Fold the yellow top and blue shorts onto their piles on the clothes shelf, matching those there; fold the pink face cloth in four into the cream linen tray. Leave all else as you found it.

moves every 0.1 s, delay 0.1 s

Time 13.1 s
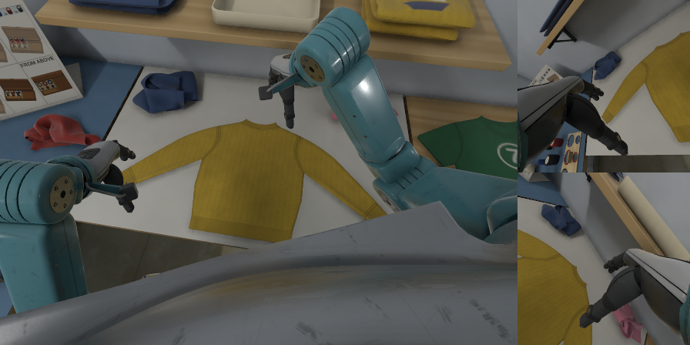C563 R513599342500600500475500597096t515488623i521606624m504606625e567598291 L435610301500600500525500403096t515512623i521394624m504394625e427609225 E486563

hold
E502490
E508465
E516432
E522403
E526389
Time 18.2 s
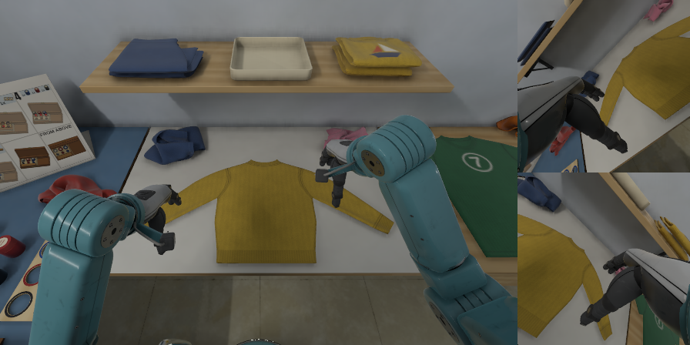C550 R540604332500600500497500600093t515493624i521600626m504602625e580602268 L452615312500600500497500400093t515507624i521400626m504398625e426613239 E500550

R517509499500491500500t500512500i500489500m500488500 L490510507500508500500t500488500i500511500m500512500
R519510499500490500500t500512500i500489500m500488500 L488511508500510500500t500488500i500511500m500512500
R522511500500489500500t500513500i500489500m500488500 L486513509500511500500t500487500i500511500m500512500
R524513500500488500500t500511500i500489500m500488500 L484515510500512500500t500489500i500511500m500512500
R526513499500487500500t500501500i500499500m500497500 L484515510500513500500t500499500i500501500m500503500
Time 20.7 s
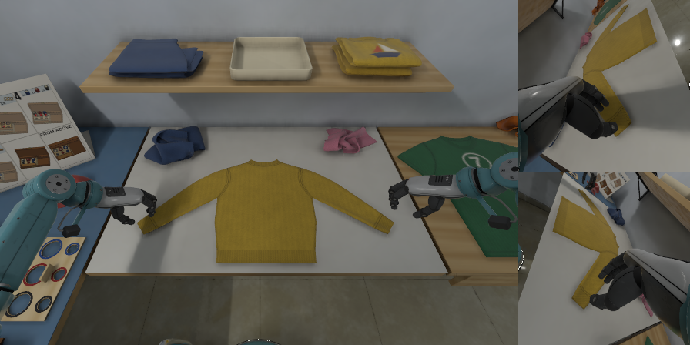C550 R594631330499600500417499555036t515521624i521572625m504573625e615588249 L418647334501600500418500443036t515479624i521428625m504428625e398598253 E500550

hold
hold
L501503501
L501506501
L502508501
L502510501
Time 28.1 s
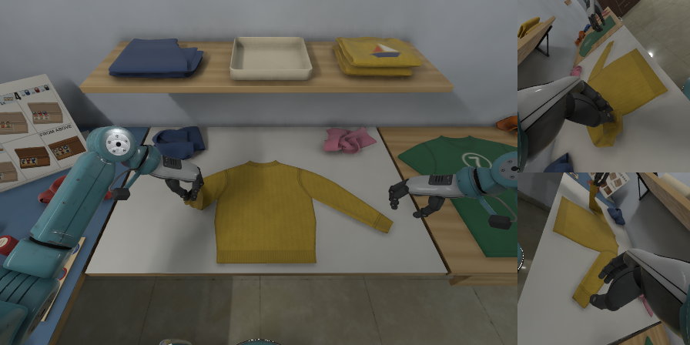C550 R594631330500600500417500555036t515521624i521572625m504573625e615588249 L456627338500600500405500469000t515460625i522448626m504451625e410597270 E500550

L532493501500508500500
L531494501500508500500
L529496501500507500500
L527497500500505499500
L523497500500504499500
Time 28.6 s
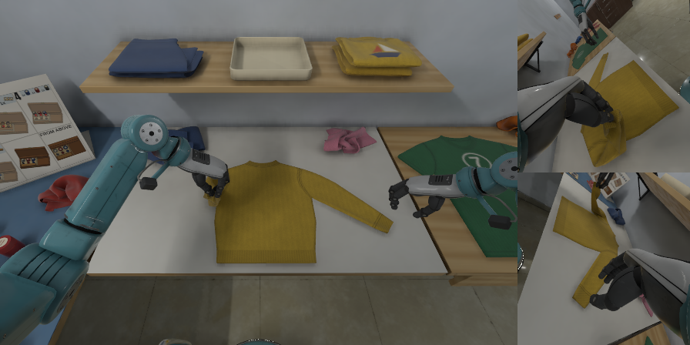C550 R594631330500600500417500555036t515521624i521572625m504573625e615588249 L474623338499600500401499484000t515460625i522448626m504451625e419596277 E500550

L519498500500504500500
L516499500500504500500
L512500500500503500500
L507500500
hold
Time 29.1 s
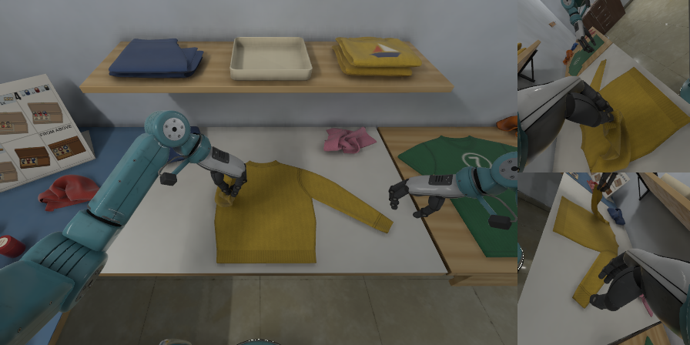C550 R594631330500600500417500555036t515521624i521572625m504573625e615588249 L484622338500600500400500491000t515460625i522448626m504451625e425595281 E500550

hold
hold
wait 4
L501502500500501500500
L502503499500503500500
L504504498500505500500
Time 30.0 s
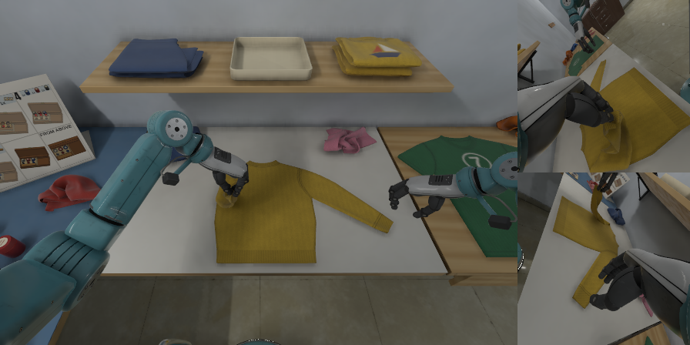C550 R594631330500600500417499555036t515521624i521572625m504573625e615588249 L484622338500600500400500491000t515460625i522448626m504451625e426595281 E500550

L505505497500506500500
L505506497500506500500
L506508497500507500500
L507509496500509500500e501496505
L508511495500511500500e501495506
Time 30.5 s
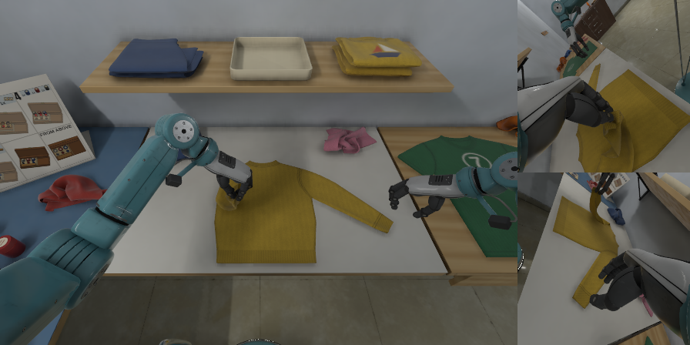C550 R594631330500600500417500555036t515521624i521572625m504573625e615588249 L487626337500600500400500502000t515460625i522448626m504451625e428594282 E500550

L507512496500511500500
L508512495500511499500
L508512495500510500500
L507512495500510500500
L507512496500511500500
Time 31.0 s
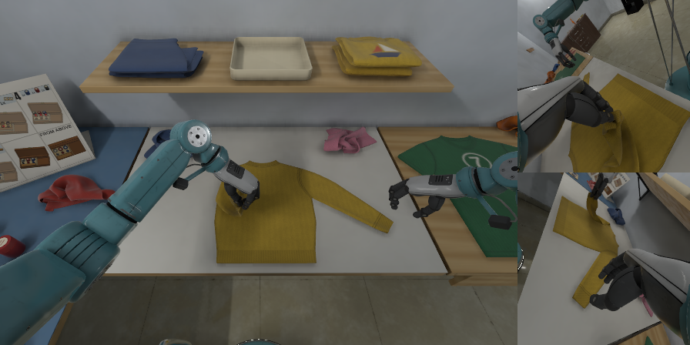C550 R594631330500600500417500555036t515521624i521572625m504573625e615588249 L491632334500600500402500521000t515460625i522448626m504451625e430593284 E500550

L507513496500511500500
L507513495500510500500
L506514495500510500500
L506514495500510500500
L506514495500511500500
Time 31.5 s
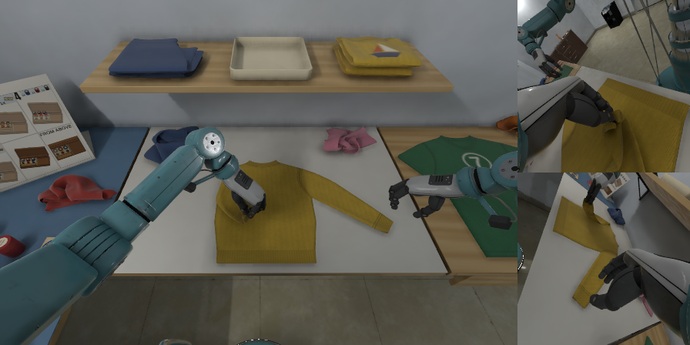C550 R594631330500600500417500555036t515521624i521572625m504573625e615588249 L494638332500600500407500537000t515460625i522448626m504451625e435592286 E500550

L506514496500511500500
L506515496500511500500
L506516495500510500500
L505516495500510500500
L505515496500509500500
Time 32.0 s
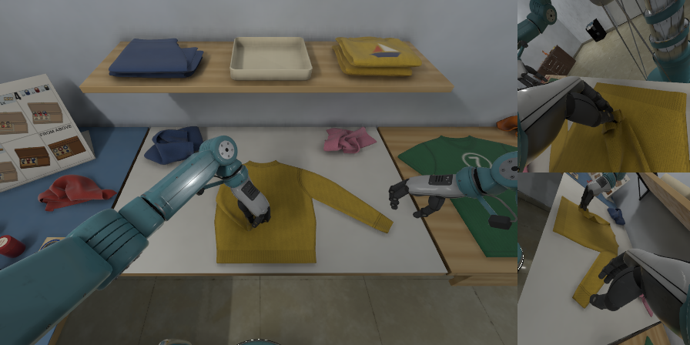C550 R594631330500600500417500555036t515521624i521572625m504573625e615588249 L497646330500600500416500555000t516460625i522448626m504451624e442590288 E500550

L505513496500509500500
L504511496501508500500
L502509497501506500500
L502507498500504500500e507494504
L501506499500503501500e506493505
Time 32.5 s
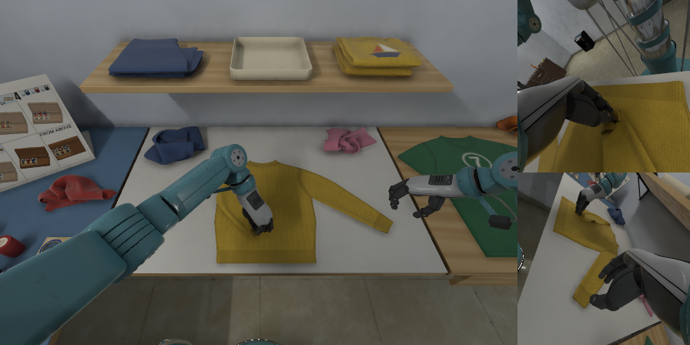C550 R594631330500600500417500555036t515521624i521572625m504573625e615588249 L499653327501600500427500568000t516460625i522448626m504451624e448588289 E500550

Le503496503
L501501500500501500500
L500500500
hold
hold
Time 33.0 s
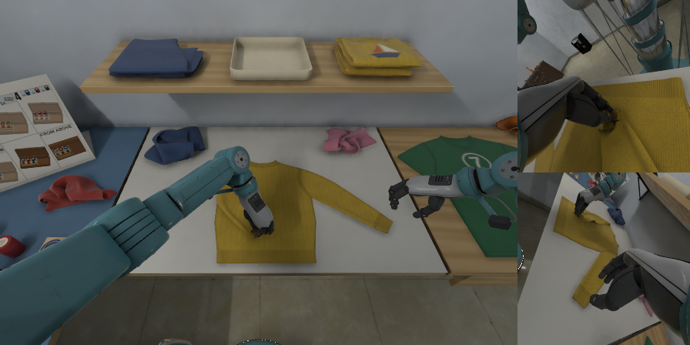C550 R594631330500600500417500555036t515521624i521572625m504573625e615588249 L500655327500600500429500570000t516460625i522448626m504451624e450586290 E500550

L502500498t504465482i497523488m501508495
L504500496t502484492i498508495m501498498
L505500495t500506498i499492499m501486500e497501500
L505500495t500515500i500484501m501486501e496500501
L505500495t500517501i500486500m500484502e496501501
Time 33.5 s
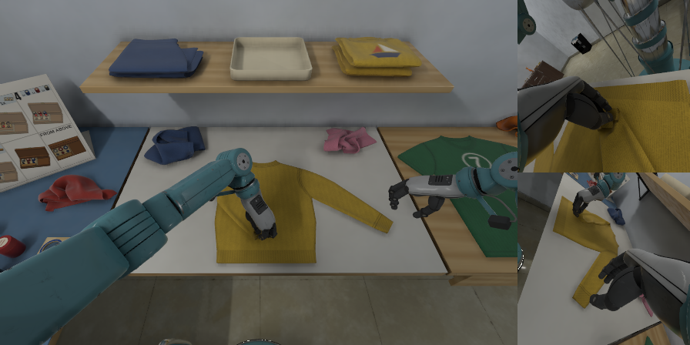C550 R594631330500600500417499555036t515521624i521572625m504573625e615588249 L501655326500600500429500570003t515461623i521443625m504443624e449586290 E500550

L505500495t500511501i500492500m500492501e497501500
L505499495t500504500i500499499m500497500e497501500
L505498495t499500500e498500500
L505499495t500499500i500501500
L505498495
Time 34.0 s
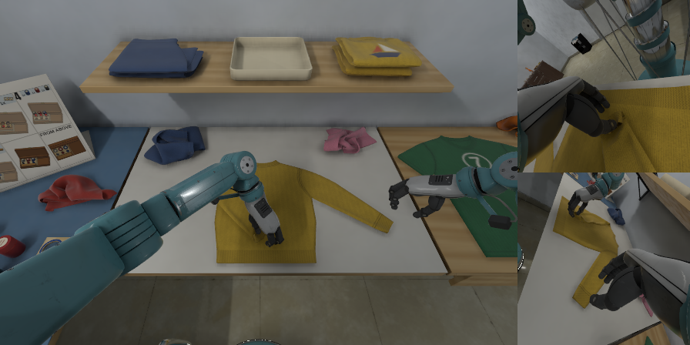C550 R594631330500600500417499555036t515521624i521572625m504573625e615588249 L504655323500600500429500570027t515474624i521432625m504432625e448587290 E500550

L505498495
L504498496
L503499497
L501500499
hold
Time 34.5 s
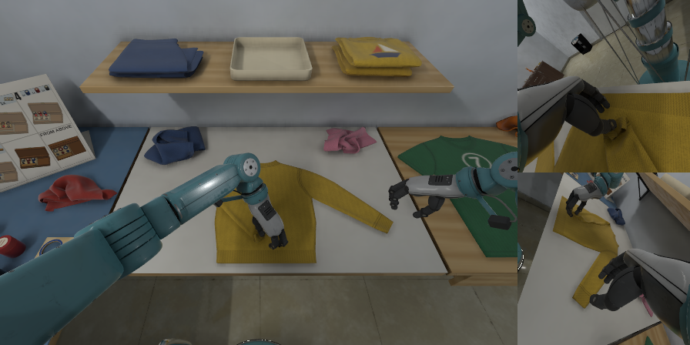C550 R594631330500600500417499555036t515521624i521572625m504573625e615588249 L506654321500600500429500570026t515473624i521433626m504432625e447588289 E500550

hold
hold
R500501501t500505500i500496500m500495500 L500495499500499500500
R500502501 L499490498500498500500
R499503502i500496500m500496500 L498486497500497500500
R499504502t500506499i500497499m500498499 L497483497500496500500
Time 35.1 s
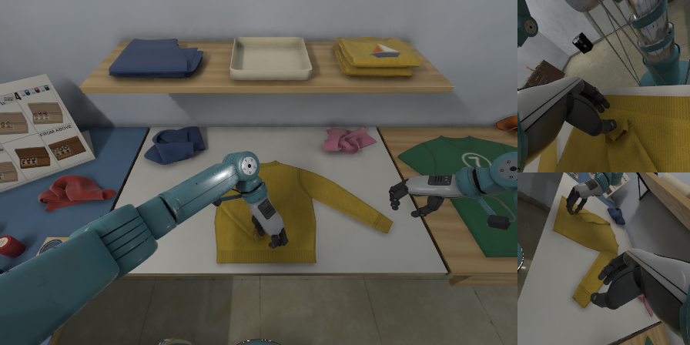C550 R594632331500600500417500555028t515525624i521569625m504569625e615588249 L506651320500600500428500569026t515473624i521433626m504432625e446588289 E500550

R499505503t500501500i500499500m500499500 L496480497500495500500
R499505503t500503500i500498500m500498500 L495478498499495499500
R499506504500501499500t501508498i500495499m500496499 L493479499499494499500
R499506504t500498500i500500501m500501500 L490482500500492500500
R499507504500501500500i500502501 L486484502500491500500
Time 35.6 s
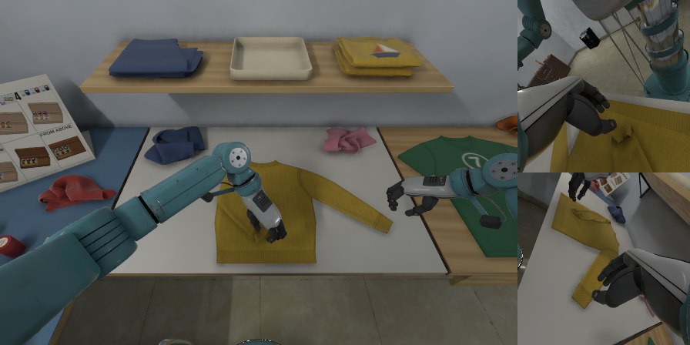C550 R593635332500600500417500556017t516532623i521564624m504565625e613589251 L503641319500600500421500561026t515473624i521433626m504432625e437589288 E500550

R499508504m500502501 L482486504500490500500
R499508504 L477487507499489500500
R499508503 L473488510499489500500
R499508503500501500500 L470489512500489500500
R499508503 L468491513500489500500
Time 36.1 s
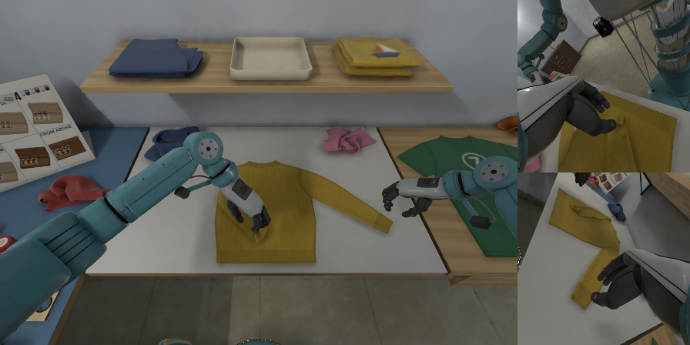C550 R593639334500600500418500557026t515527624i521567626m504567626e612591253 L492633323500600500411500545026t515473624i521433626m504432625e425589286 E500550

R499508503 L466492515500489500500
R499508503 L465493516500488500500
R499508503500501499500 L465494516500489500500
R500508502 L466496516500489500500
R500508501 L468498516500489500500
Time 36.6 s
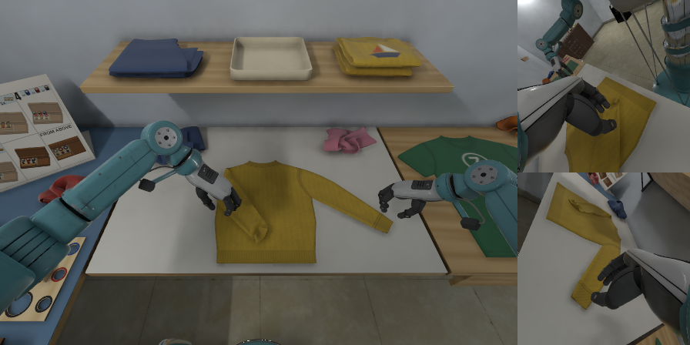C550 R592643336500600500418500557026t515526624i521567626m504567626e610592254 L476630330501600500404500528026t515473624i521433626m504432625e412587283 E500550

R499509501 L470499516500488500500
R499509501500501500500 L471499515500488500500
R499508501 L472500516500488500500
R500508500 L472501516500488501500
R500508500 L472501516500487501500e488493498
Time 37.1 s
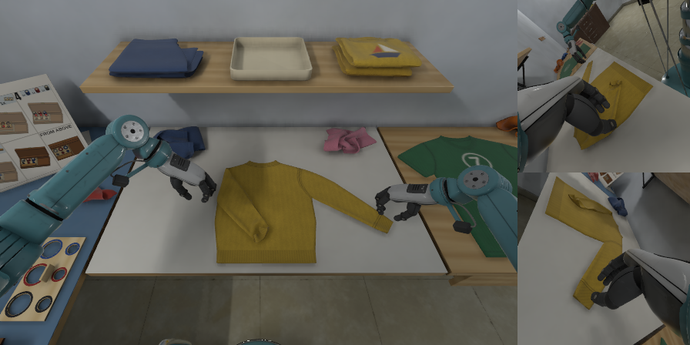C550 R592647336500600500419500559026t515526624i521567626m504567626e608593255 L458629339501600500400501505026t515473624i521433626m504432625e405585280 E500550

R500508500500501500500 L473502517500488500500
R500508500 L475502516500489500500
R500508500 L478502515500490500500
R500507501 L480503513500491500500
R500505501 L483504512500492500500
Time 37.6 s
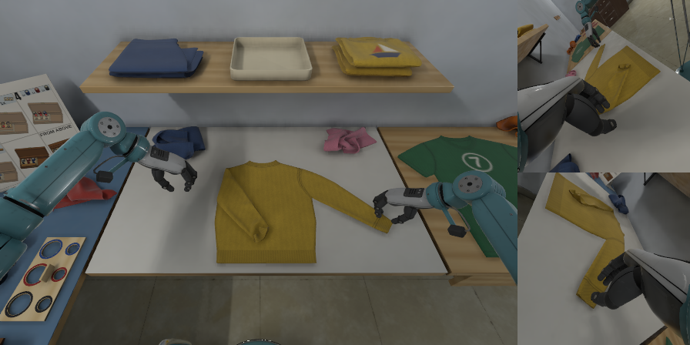C550 R592651336500600500419500559026t515526624i521567626m504567626e607594255 L446630347500600500401500486026t515473624i521433626m504432625e400583280 E500550

R500504500 L486503510501493500500
R500503500 L489502508501494501500
R500503500 L491502506500496501500
R500502500500501500500 L495502504500498500500
L499501501
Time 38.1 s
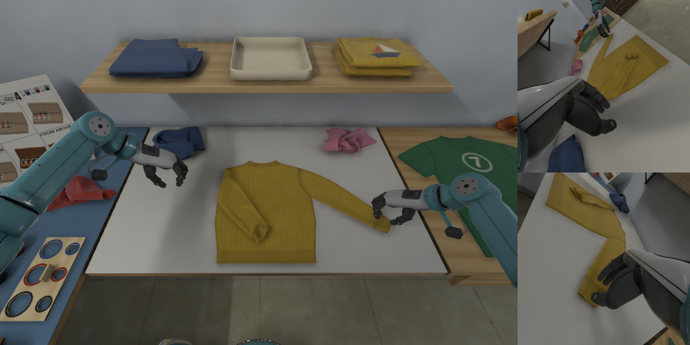C550 R592653337500600500419500559026t515526624i521567626m504567626e606595256 L439631352500600500403500474026t515473624i521433626m504432625e400582280 E500550

hold
hold
hold
R501502499
R502504498
R503505497
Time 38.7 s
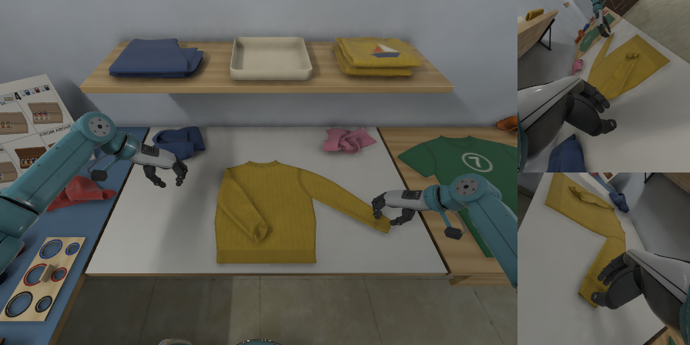C550 R592654336500600500420500560026t515526624i521567626m504567626e606595255 L439632352500600500404500474026t515473624i521433626m504432625e400582280 E500550

R504506497
R504506497
R503505498
R502503499
hold
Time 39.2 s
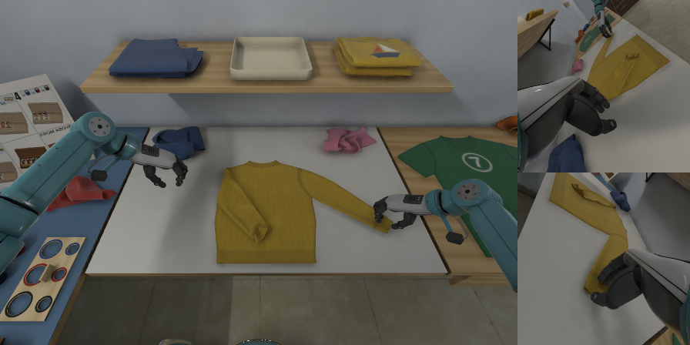C550 R594657335500600500420500560026t515526624i521567626m504567626e606595254 L439632352500600500404500474026t515473624i521433626m504432625e400582280 E500550

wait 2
R500501500
R500502500
R500503500
R500504500
R500504500
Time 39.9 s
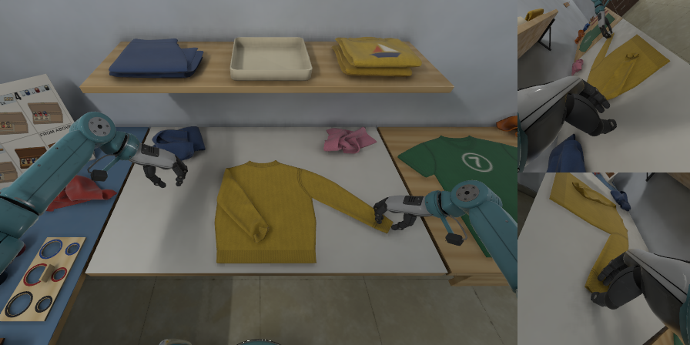C550 R594658335500600500420500560026t515526624i521567626m504567626e605595255 L439632352500600500404500474026t515473624i521433626m504432625e400582280 E500550

R500505500
R500506499
R500506499m500501500
hold
R501505499i500502500
Rm500502501
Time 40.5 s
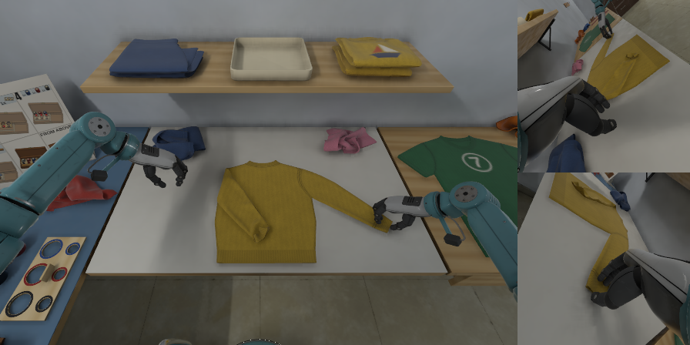C550 R594658335500600501420499560025t515526624i521566625m504566625e605596255 L439632352500600500404501474026t515473624i521433626m504432625e400582280 E500550

Ri500503501
Rm500503501
Ri500503501
hold
Rt500502501i500500501m500499501
R500504499t500504500i500497500m500496500
R499505499t500505500i500496500m500496500
R499505500t500505500i500495500m500495500
R499504500t500504500m500496500
R499505499t500504500i500496500m500496500
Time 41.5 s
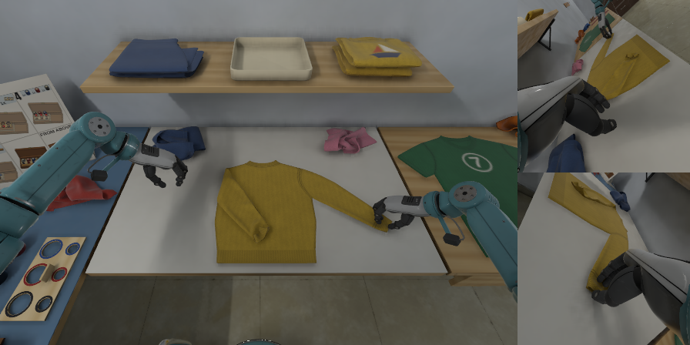C550 R594658336500600501420499560016t515531624i521562625m504563625e605596255 L439632352500600500404501474026t515473624i521433626m504432625e400582280 E500550

R499505499t500504500i500495500m500496500
R500505499t500504500m500496500
R500505499t500505500i500496500m500496500
R499505499t500505500i500496500m500496500
R499505499t500505499i500496500m500496500
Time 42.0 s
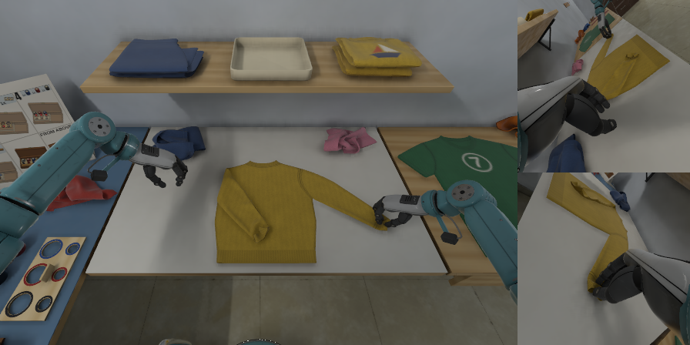C550 R593658336500600501420499560005t515536625i521556625m504556625e605596256 L439632352500600500404501474026t515473624i521433626m504432625e400582280 E500550

R500505499t500506499i500496500m500496500
Rt499506500i500495500m500496500
Rt500503500i500501500m500496500
R501505498t500501499m500495500
Rt500505498i500497499m500500499
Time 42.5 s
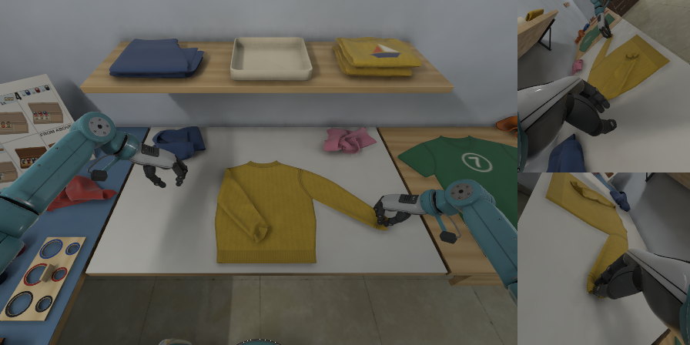C550 R592658337500600501420500560000t515539626i521552626m504551625e604596256 L439632352500600500404501474026t515473624i521433626m504432625e400582280 E500550

R501504498t501518493i499487496m500497497
R501504498t503532486i498479491m500493495
Rt505540479i497474486m501489494
hold
hold
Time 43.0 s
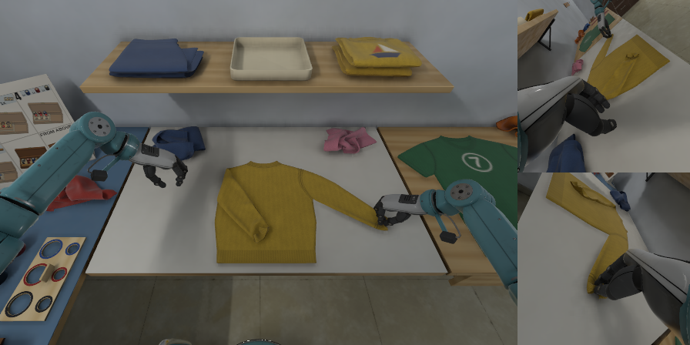C550 R592658337500600500420500560000t515541625i521551626m504550624e604596256 L439632352500600500404500474026t515473624i521433626m504432625e400582280 E500550

hold
hold
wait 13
R500498500
R499495499499499500500
R497491499499498500500
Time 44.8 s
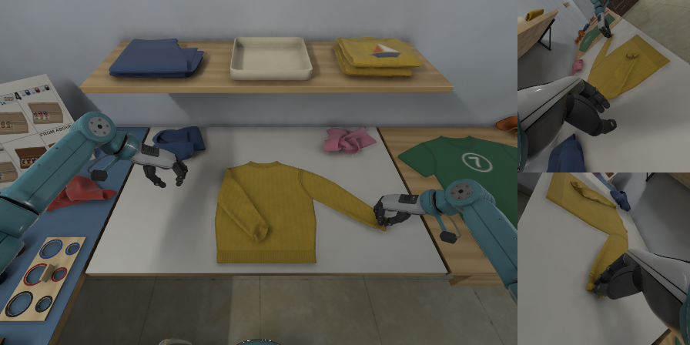C550 R592658336500600500420500560000t515541625i522551626m508551625e604596256 L439632352500600500404500474026t515473624i521433626m504432625e400582280 E500550

R495487500500498500500
R494483500500498500500 L499500500
R493482500500497500500
R490480501500496500500
R488479500499494500500
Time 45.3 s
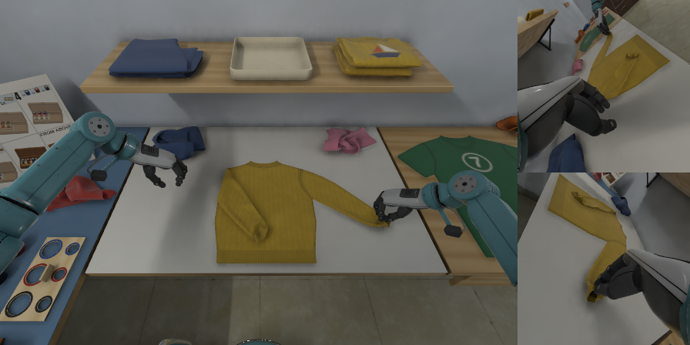C550 R590652336500600499418501557000t515541625i522551626m508551625e606594256 L439632352500600500404500474026t515473624i521433626m504432625e400582280 E500550

R484478500499492501500
R480477499500490501500
R476476499500489500500
R473475499500488500500
R470478498500488501500
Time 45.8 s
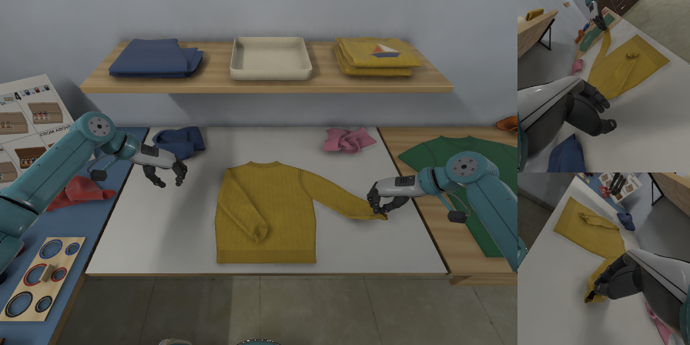C550 R580639336500600499410501544000t515541625i522550626m508551625e607592258 L439632352500600500404500474026t515473624i521433626m504432625e400582280 E500550

R469480498500488501500
R470485497499487500500
R471488497499487500500
R470491497500487501500
R469492496500486501500
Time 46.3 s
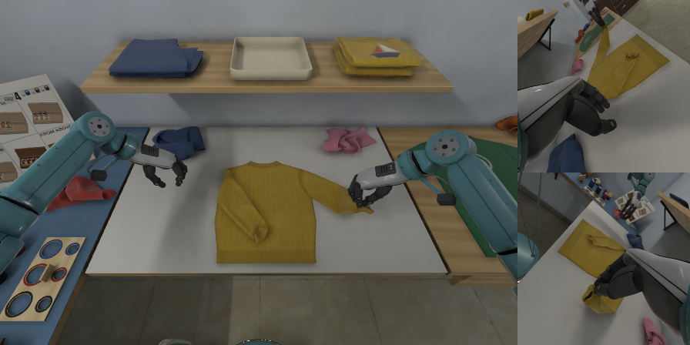C550 R565629335501600499402501522000t515541625i522550625m508551625e603591265 L439632352500600500404500474026t515473624i521433626m504432625e400582280 E500550

R469493495500486500500
R469493494500486500500
R469494494500487501500
R470496493500487501500
R472497493500486500500
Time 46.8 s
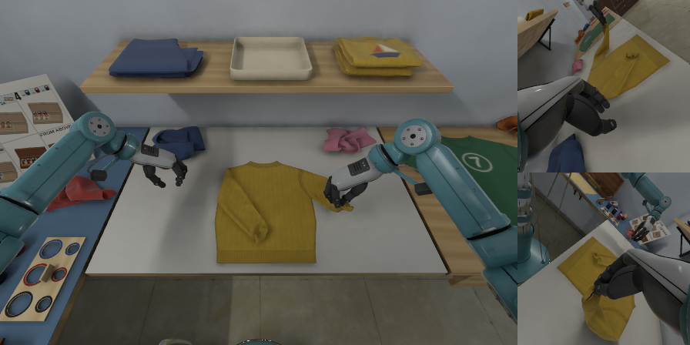C550 R548626332500600499400500498000t515541625i522550625m508551625e597592272 L439632352500600500404500474026t515473624i521433626m504432625e400582280 E500550

R473499493500486500500
R475503493500486500500
R476507492500487500500
R477512490500487500500
R477516489500487501500
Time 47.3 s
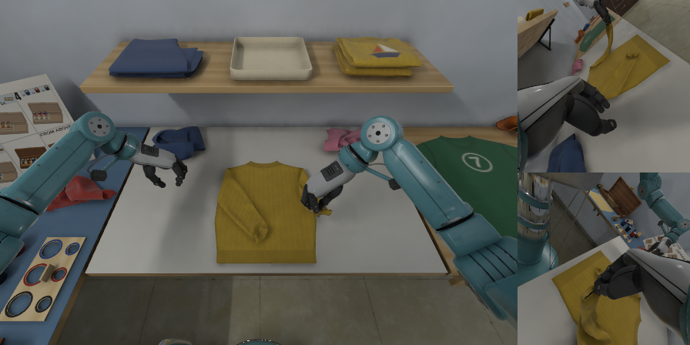C550 R535626328500600499404500473000t515541625i522550625m508551625e589592278 L439632352500600500404500474026t515473624i521433626m504432625e400582280 E500550

R479519490500486501500
R480521490500486500500
R482522490500486500500
R484522491500487500500
R486521492500487500500
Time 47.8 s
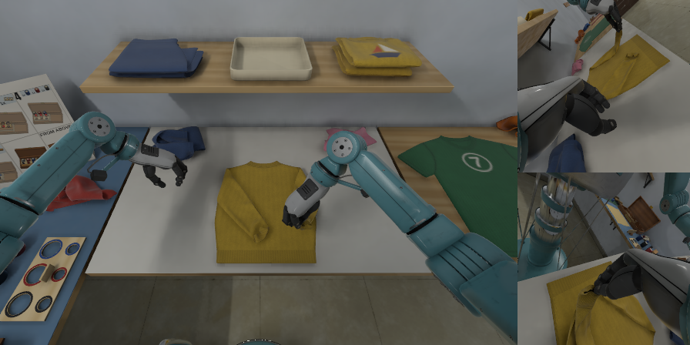C550 R525635323500600499412500452000t515541625i522550625m508550624e580594280 L439632352500600500404500474026t515473624i521433626m504432625e400582280 E500550

R488521493500488500500
R490520494500489500500
R491520494500490500500
R492518495500491500500
R494517496500492500500
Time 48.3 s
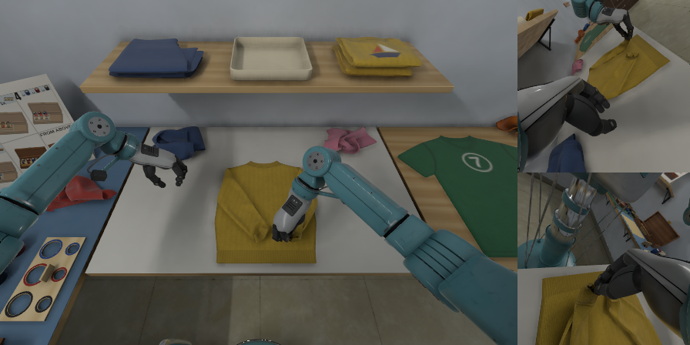C550 R518646319500600499425499434000t515541625i522550625m508550624e572595281 L439632352500600500404500474026t515473624i521433626m504432625e400582280 E500550

R495515497500493500500
R496513497501494500500
R497510498501495500500
R498509498500496500500
hold
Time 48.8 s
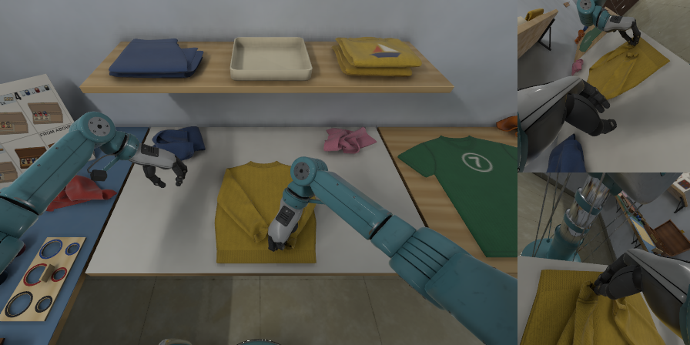C550 R515655317500600499435499424000t515541625i522550625m508551624e567595282 L439632352500600500404500474026t515473624i521433626m504432625e400582280 E500550

R499502500500499500500
R500500500
hold
hold
hold
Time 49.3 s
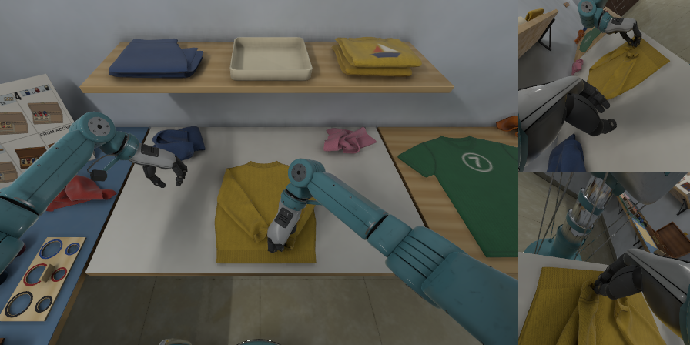C550 R515656317500600499436499423000t515541625i522550625m508551624e566595283 L439632352500600500404500474026t515473624i521433626m504432625e400582280 E500550

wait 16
R499500498t505537479i497477487
R497500497t503525488i498487493m497495496
R497500496t501501497i499508500m497508500
R496500496t500486500i500517501m498514501
R497500496t501483500i501517500m498517501
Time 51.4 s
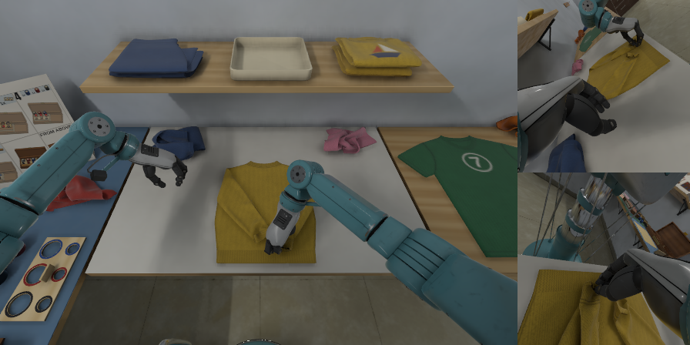C550 R514656316500600499436499423000t514541624i520553625m506553624e566595282 L439632352500600500404500474026t515473624i521433626m504432625e400582280 E500550

R497499496i501512500
R497498496t500494500i500504499m499505500
R497498497
R497497497i500499500
R497497497
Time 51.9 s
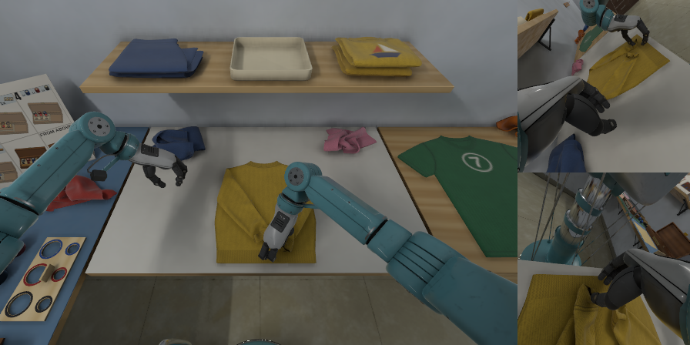C550 R512655314500600499436499423029t515525624i521569625m504569625e566596281 L439632352500600500404500474026t515473624i521433626m504432625e400582280 E500550

R499498498
hold
R500500500
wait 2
R499495500500502500500
R498490499500505500500
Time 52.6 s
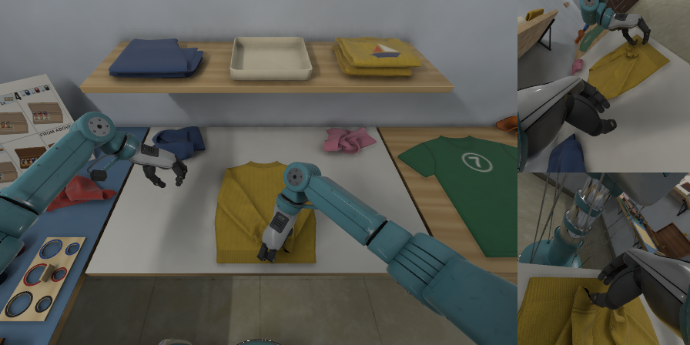C550 R511655313500600499436499423029t515525624i521568625m504569625e566596281 L439632352500600500404500474026t515473624i521433626m504432625e400582280 E500550

R497485499500508500500e511500498
R495481499501510500500e514498499
R493478498501512500500e513499498
R491477497500514500500
R489478496500515501500
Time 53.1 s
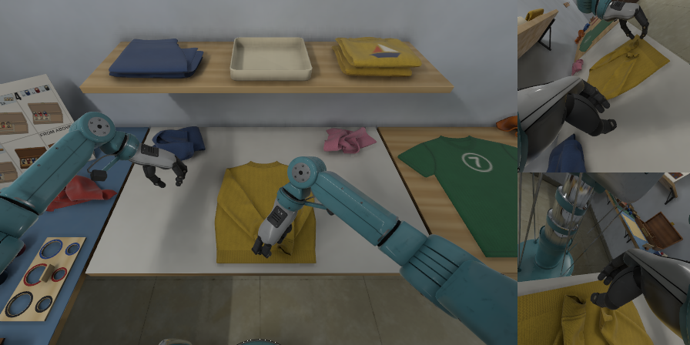C550 R509645313500600500424500435029t515525624i521568625m504569625e571596280 L439632352500600500404500474026t515473624i521433626m504432625e400582280 E500550

R488480496500515500500
R487481495500515500500
R485481494500515500500
R484483493499515501500
R483484493500515501500
